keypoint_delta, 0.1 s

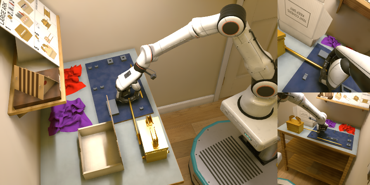R -122 1103 894, 2 99 -13, -97 -1 -26, 0, tips 25 54 155, 26 77 157, 9 64 89, -14 61 80, -32 60 72. Camera 1136, -5 76 65, 100 6 0

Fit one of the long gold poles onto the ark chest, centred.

R504506480508500496499500493t502512494i502487491m500500500r500501500l501500500
